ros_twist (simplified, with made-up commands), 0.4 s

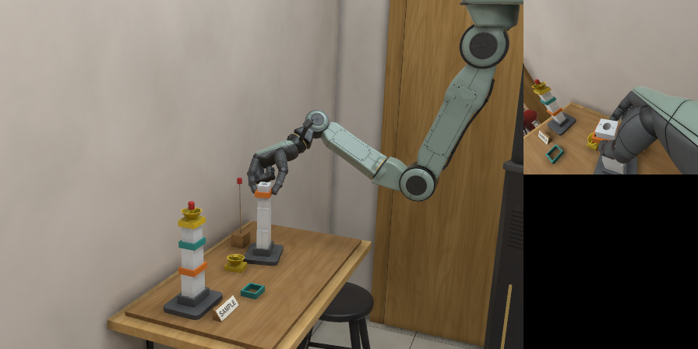R 492 391 217, -39 54 -75, 81 59 0, 22, tips 19 28 149, 20 85 150, 9 54 75, -14 51 67. Camera -685 1492 702, 71 -65 -27, -68 -74 1

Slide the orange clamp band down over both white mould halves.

twist: {linear: {x: 0.005, y: -0.009, z: -0.073}, angular: {x: 0.23, y: 0.18, z: -0.01}}
gripper: {position: 0.007}
thumb: {thumb_x: 0.000, thumb_y: 0.000, thumb_z: 0.000}
index: {index_x: 0.000, index_y: 0.000, index_z: 0.000}
middle: {middle_x: 0.000, middle_y: 0.000, middle_z: 0.000}
ring: {ring_x: 0.000, ring_y: 0.000, ring_z: 0.000}
